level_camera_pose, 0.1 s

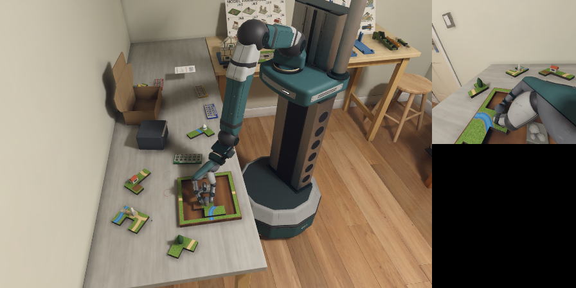R -59 823 615, 12 67 -73, -99 2 -15, 7, tips 16 30 125, 16 60 125, 7 44 65. Base. Camera 863, -2 67 74, 100 3 0
R485706404512567427401502485007t500500500i500500500m500500500 B500500500

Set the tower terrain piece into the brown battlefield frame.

R485706403513566426401503485000t501506499i501495499
